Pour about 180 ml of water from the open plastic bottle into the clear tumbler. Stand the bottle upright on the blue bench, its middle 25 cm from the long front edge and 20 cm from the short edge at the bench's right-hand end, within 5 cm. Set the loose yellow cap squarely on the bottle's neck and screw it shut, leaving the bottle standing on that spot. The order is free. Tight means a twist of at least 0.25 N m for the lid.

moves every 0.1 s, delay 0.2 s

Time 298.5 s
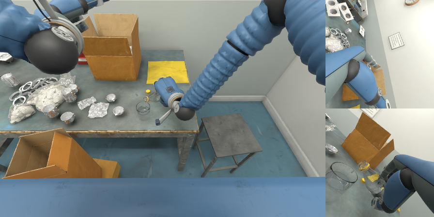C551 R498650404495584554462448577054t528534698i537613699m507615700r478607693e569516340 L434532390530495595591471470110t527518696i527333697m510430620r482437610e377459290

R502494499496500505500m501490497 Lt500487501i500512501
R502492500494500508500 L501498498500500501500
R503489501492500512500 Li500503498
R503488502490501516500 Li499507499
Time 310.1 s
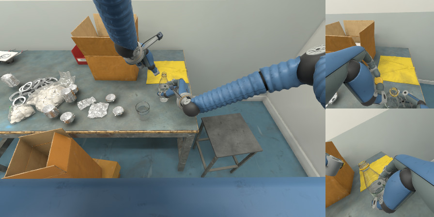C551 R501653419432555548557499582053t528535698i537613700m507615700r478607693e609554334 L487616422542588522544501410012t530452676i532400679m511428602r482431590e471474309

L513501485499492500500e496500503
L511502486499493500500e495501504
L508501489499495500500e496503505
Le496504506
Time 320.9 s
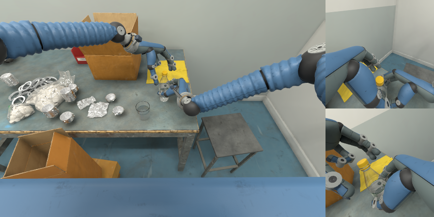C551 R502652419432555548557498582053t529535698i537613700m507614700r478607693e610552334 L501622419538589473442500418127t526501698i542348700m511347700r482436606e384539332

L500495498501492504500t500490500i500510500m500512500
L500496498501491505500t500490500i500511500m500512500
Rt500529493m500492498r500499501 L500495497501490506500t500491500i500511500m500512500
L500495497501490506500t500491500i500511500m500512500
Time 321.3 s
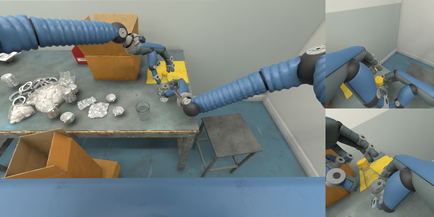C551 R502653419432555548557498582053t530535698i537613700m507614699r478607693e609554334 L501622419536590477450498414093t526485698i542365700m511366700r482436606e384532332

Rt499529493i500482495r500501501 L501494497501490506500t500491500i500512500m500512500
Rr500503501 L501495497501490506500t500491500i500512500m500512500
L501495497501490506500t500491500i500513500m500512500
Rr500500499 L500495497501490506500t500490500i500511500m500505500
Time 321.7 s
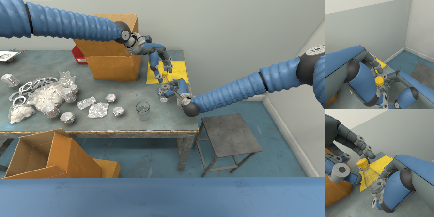C551 R502653419432555548557498582052t529535698i538612700m506614699r478607694e609554334 L501622419534592481459496409069t526475698i542379700m511380700r482436606e386522332

L501495497501490506500t500490500i500506500m500506500
Rr500497499 L500495497500490507500t500500499m500501500e527476501
Rr500496499 L501495497500490507500t501493499i500506499m500507499r500500498
L501495497501490507500t500496500i500501500m500502500r500500501
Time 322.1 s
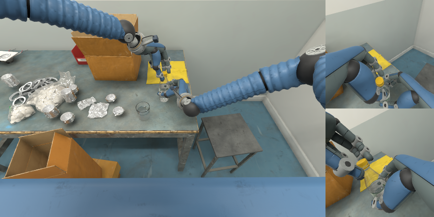C551 R502653419432555548557498582052t529535698i538612699m506614699r478608694e609554334 L501621419531594486470495405047t526463698i542391700m511390700r482436606e393509332

Rr500499500 L501496497501490506500r500500501
L501496497501490506500t500499500i500499500m500500499r500500501
L501496497501490506500t500499500i500499500m500499500
L501496498501490507500
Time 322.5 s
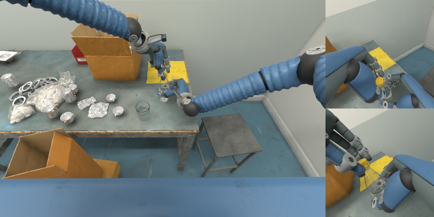C551 R502653419432555548557498582052t530535698i538612699m506614699r478607694e609553334 L501620418526596490482494402041t527459698i542393700m511393700r482436607e401499331

L501497497501490507500
L501497497501490506500
L501497497500490506500
Rt498529493 L501497497500490506500
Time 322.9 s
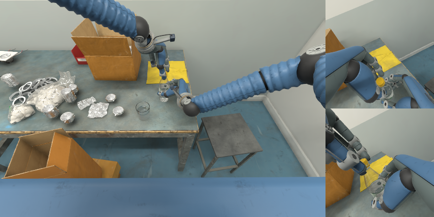C551 R502653419432555548557498582052t530535698i538612699m506614699r478607694e609553334 L501619418521598493494494400040t527459698i542392700m511392699r482436607e410493330

L501497498501489506500
L501497498501489506500
L501498498501490506500
L501498498501490506500
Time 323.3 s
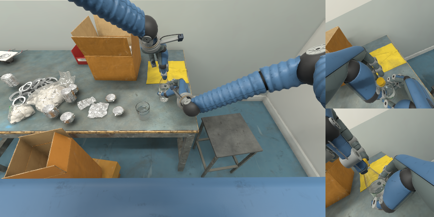C551 R502653419432555548557498582052t529535698i538612699m506614699r478607694e609553334 L501618418516599496506495400040t527459698i542392700m511392699r482436607e418489329

L502498498501490506500e524507504
L501498498501490506500e521511505
L501498498501490506500
L501498498500490506500
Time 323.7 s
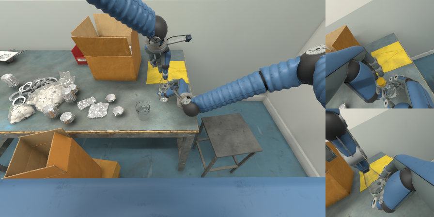C551 R502653419432555548557498582052t529535698i538612699m506614699r478607694e609554334 L501618418510599498518496402040t527459698i542392700m511392699r482436607e426488329

L502498498500491505500
L502498498500492505500t500498500i500503500m500502500e528506501
Rt497529493 L501499498501493504500t500495500i500505500m500505500
L500498499501494504500i500505500m500505500
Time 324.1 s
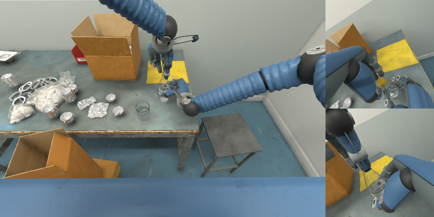C551 R501653419432555548557498582052t529535698i538612699m506614699r478607694e609553334 L501618418504600499529498404040t527458698i542392700m511392699r482436607e433488329

L499498499501495503500t499496500i500505500m500505500
Lt499496500i500506500m500505500
L499498499500498501500i500501500m500505500
Lt500496500m500505500
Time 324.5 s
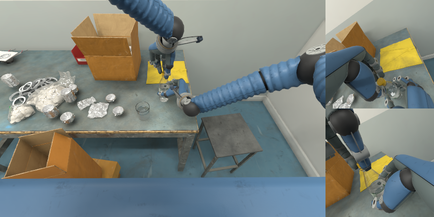C551 R501653419432555548557498582052t529535698i538612699m506614699r478607694e609553334 L501618418500600500536500407027t526452698i542399700m511400700r482436607e440488328

R500502499 L499499498t500501500m500505500
Lt500498499i500504499m500501499
Lt501487497i499509498m500505497r500499496
Lt502481495i499510497m499507496r500500495
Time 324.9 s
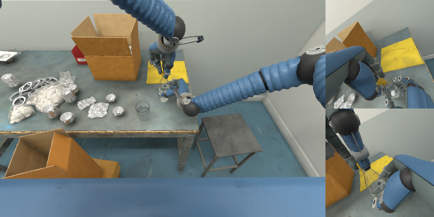C551 R501653419432555548557498582052t529535698i538612699m506614699r478607694e609554334 L501618418499600500537500407025t526452698i542399700m511403700r482436607e441488328

Lm499508497r500500495
Lt502482495i498510497r500500495
L499499499500507500500i498511497m500508497r500500495
L499499499500515500500r500499496
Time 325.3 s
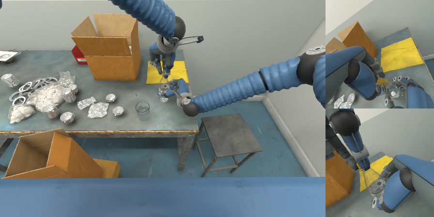C551 R501653419432555548557498582052t529534698i538612699m506614699r478607694e609554334 L501618418499600500537500407020t526448697i542400700m510404699r482435601e441488328

L498499499500526500500t502482495r500499496
L498499499500535500500t502479494i498512497m500509497r500499496e459503505
Rt496530493i499483496 L498499498500540499500t502476493i497514496m500510496r500499496
L498499498500541499500t503474491i497515495m499511495r500499497
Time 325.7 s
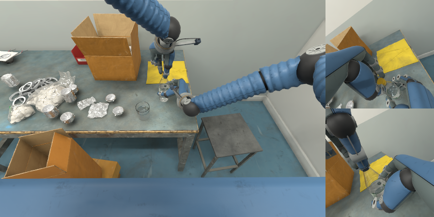C551 R501653420432555548557498582052t529535698i538612699m506614699r478607694e609554334 L501618418499600500520500402020t526448697i542401700m511405699r482434595e437487328

L497500498500541499500r500498497e467505502
L498499498500538499500e477504501
L499499498500533498500r500498499
L499499499500529498500
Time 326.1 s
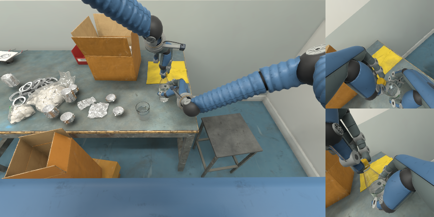C551 R502653419432555548557498582052t529535698i538612699m506614699r478607694e609554334 L501619418498600500474499403019t526447697i542401700m510405699r482432591e424487329

L498499499500527498500
L497499500500527499500
L498499499500527499500
L498499499500527499500
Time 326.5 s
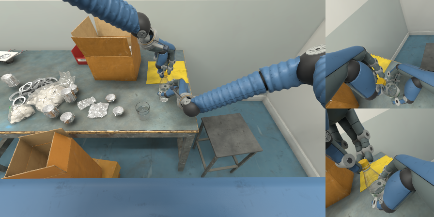C551 R502653419432555548557498582052t528534698i537612699m506614699r478607694e609554334 L501619418498600500440499420019t526447697i542401700m510405699r482431590e410494331

L498499499500527498500
L498499499499528498500
L498499499499529498500
L498499499499532498500e498566511
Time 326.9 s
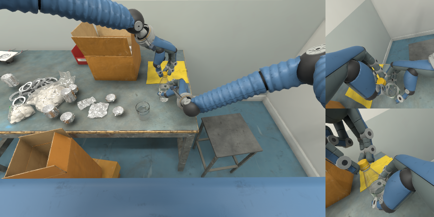C551 R502653419432555548557498582052t528534698i537612699m506614699r478607694e609553334 L501619418498600501421499439019t526448697i542401700m510405699r482431590e400507333

L499499499500534498500
L499499499500537499500
L499498499499539500500
L500498499499538500500
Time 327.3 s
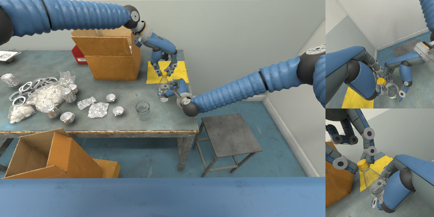C551 R502653419432555548557498582052t528534698i538612699m506614699r478607694e609553334 L501619419499600501404499471019t526447697i542401700m510405699r482431590e396525336

L501498498499528500500
hold
hold
hold
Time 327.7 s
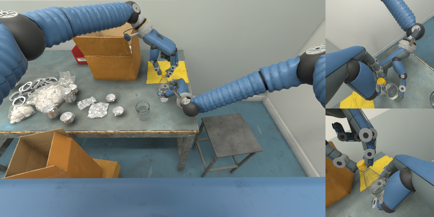C551 R501653419432555548557498582052t528534698i538612699m506614699r478607694e609553334 L501619419501600500400501509019t526447697i542401700m510405699r482431590e408536339

hold
Lt503476492m500510496
Lt501488497i499507498m500505498e509508501
Lt500501500i500499500m499500500
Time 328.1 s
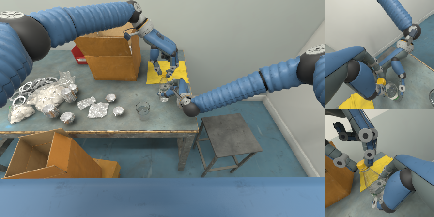C551 R502653419432555548557498582052t528534698i538612699m506614699r478607694e609553334 L501619419500600500401500511019t526447697i542401700m510405699r482431590e411537340

L499498498501499500500t500501500i500498500m500499500
Lt500502500i500497500m500498500
Rm501493499 Lt501503500i500497500m500497500
L499499498500496500500t501508500i500493500m500490500r500502505
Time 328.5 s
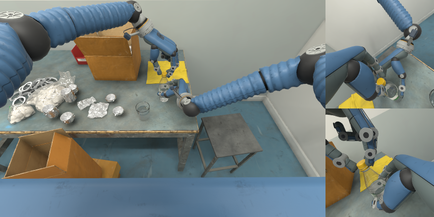C551 R501653419432555548557498582052t528534698i538612699m506614699r478607694e609553334 L501619419500600500401500511023t525450697i542398700m510403699r482431590e410537340

L499499499500485501500i500495500m501489500r500504510e487501497
L500498499500472501500m501491500r500504511
L500497498501464500500m501498501r500501508e467472492
L500496497501462498500t500501501r500500506
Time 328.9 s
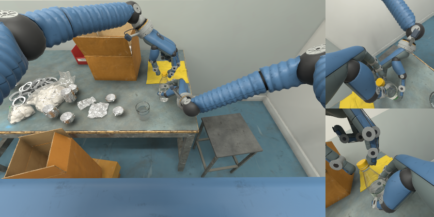C551 R501653419432555548557499582053t528535698i538612699m507614699r478607694e609553334 L501619419499600500400499502039t526457697i542392700m510392699r482434598e408536339

L500496496501463498500m500502500r500500504e482453490
L499497497501464498500
L500497497501467499500
L500498498501469499500
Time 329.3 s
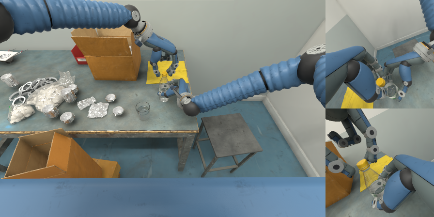C551 R502653419432555548557499582053t528535698i538612699m507614699r478607694e609553334 L501619418498600500408498461041t526458698i542392700m511392700r482435606e398524336

L501497498501470499500
L501498498501471500500
L500497498501472501500
L499497498501473501500
